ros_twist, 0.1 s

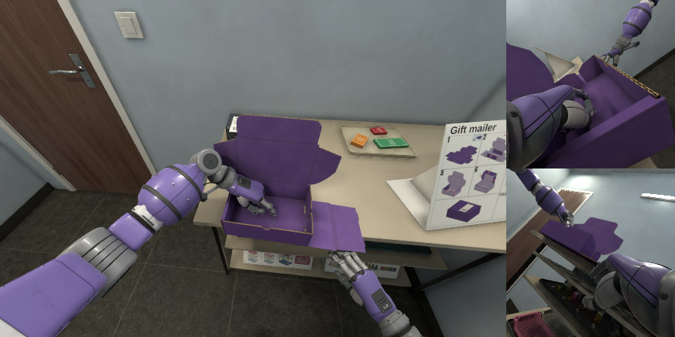R 354 -216 754, 66 39 -64, 55 33 77, 43, tips 15 35 124, 21 96 126, 5 90 123, -12 84 117. L 488 32 820, 0 -15 -99, 3 99 -15, 0, tips 33 -78 94, 29 -110 121, 5 -40 64, -10 -37 59. Base. Camera 148 7 1358, 70 6 -72, 9 -100 0

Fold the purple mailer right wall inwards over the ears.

right_twist: {linear: {x: 0.023, y: -0.056, z: 0.181}, angular: {x: -0.07, y: 0.12, z: 0.49}}
right_gripper: {position: 0.045}
right_thumb: {thumb_x: 0.000, thumb_y: 0.000, thumb_z: 0.000}
right_index: {index_x: 0.000, index_y: 0.000, index_z: 0.000}
right_middle: {middle_x: 0.000, middle_y: 0.014, middle_z: 0.010}
right_ring: {ring_x: 0.000, ring_y: 0.023, ring_z: 0.008}
left_twist: {linear: {x: 0.000, y: 0.000, z: 0.000}, angular: {x: 0.00, y: 0.00, z: 0.00}}
left_gripper: {position: 0.000}
left_thumb: {thumb_x: 0.000, thumb_y: 0.000, thumb_z: 0.000}
left_index: {index_x: 0.000, index_y: -0.001, index_z: 0.009}
left_middle: {middle_x: 0.000, middle_y: 0.000, middle_z: 0.000}
left_ring: {ring_x: 0.000, ring_y: 0.000, ring_z: 0.000}
cmd_vel: {linear: {x: 0.000, y: 0.000}, angular: {z: 0.00}}
